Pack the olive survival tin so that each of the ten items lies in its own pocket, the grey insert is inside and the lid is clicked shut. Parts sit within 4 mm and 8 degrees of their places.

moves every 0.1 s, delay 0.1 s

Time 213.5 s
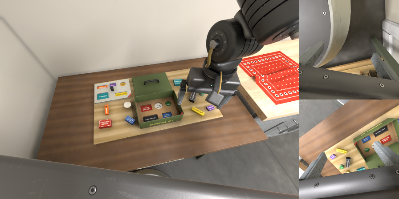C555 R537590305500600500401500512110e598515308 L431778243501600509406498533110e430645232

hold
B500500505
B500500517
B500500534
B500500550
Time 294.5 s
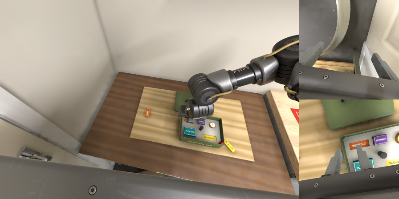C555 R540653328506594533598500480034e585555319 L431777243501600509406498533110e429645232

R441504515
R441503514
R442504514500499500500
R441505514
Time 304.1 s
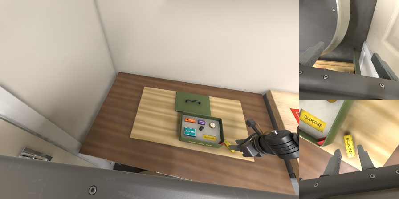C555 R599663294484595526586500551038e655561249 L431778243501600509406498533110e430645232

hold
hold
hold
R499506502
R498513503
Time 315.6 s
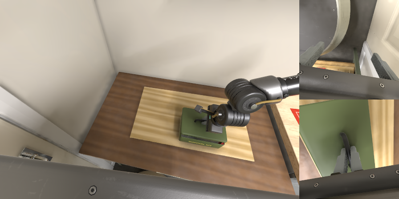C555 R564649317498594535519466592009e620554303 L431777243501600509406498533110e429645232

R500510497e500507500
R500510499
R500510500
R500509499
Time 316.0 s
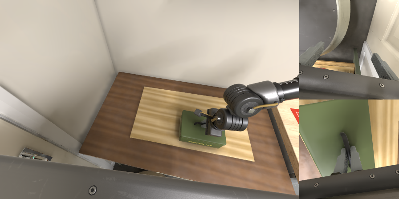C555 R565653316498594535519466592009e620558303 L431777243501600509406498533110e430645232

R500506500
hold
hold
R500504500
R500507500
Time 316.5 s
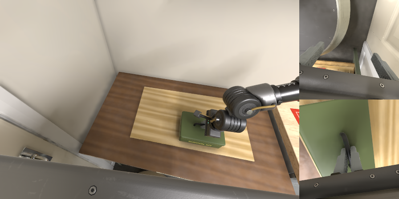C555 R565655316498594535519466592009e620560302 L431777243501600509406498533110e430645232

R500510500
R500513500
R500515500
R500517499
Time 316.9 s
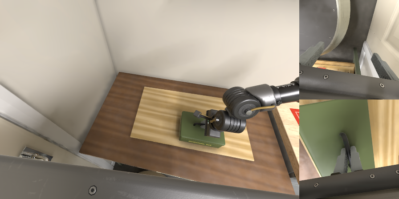C555 R565655317498593536519465592009e621561303 L431778244502600509406498533110e430645233

hold
hold
hold
R500509499
R501504499
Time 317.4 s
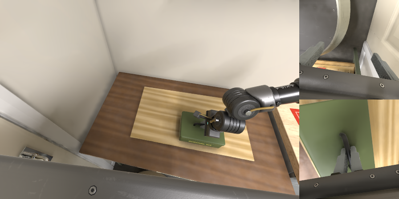C555 R565656317498593536519465592009e621561303 L431778243502600509406499533110e430645233

R500501499
R500498499
hold
hold
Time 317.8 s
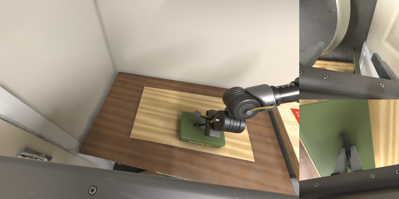C555 R564655316498594535519466592009e620560302 L431777243501600509406498533110e429645231

R500497499
hold
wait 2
R500499500
R500501500500500500513
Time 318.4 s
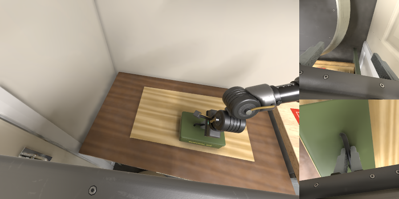C555 R564655316498594535519466592009e620560302 L431777243501600509406498533110e429645231

hold
hold
R499503496
R499502496
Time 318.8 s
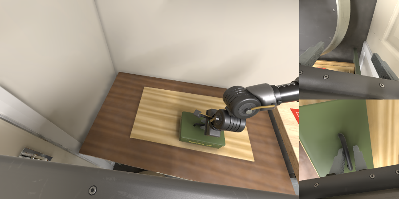C555 R565655317498594535519466592021e621560302 L431777243501600509406498533110e430645232

R499494495
R500485494
R500470500
R501459507500500500523e498458503
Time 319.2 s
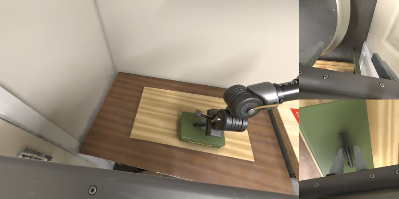C555 R565651315498594535519466592022e620558303 L431777243501600509406498533110e429645232

R500456519 Le500500502
R500461527
R500471527
R501481519
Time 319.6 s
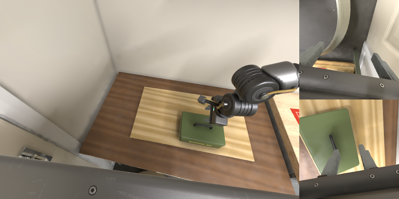C555 R565635324498594535519466592045e620541302 L431778243501600509406499533110e430645232

R501490510
R500496504
hold
hold
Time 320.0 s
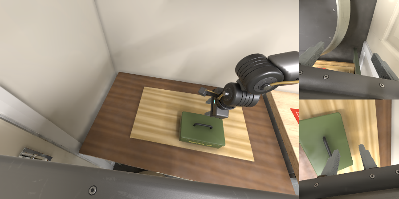C555 R565632327498594535519466592045e620539302 L431777243501600509406498533110e429645232

hold
hold
hold
hold
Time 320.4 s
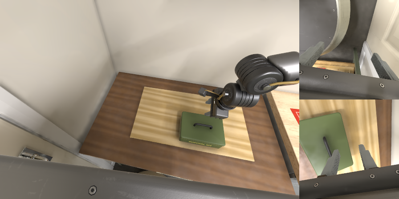C555 R565632326498594535519466592045e620539302 L431777243501600509406498533110e429645232

hold
hold
hold
hold
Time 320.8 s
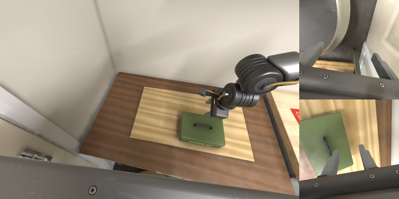C555 R565632326498594535519466592045e620539302 L431777243501600509406498533110e429645232

done
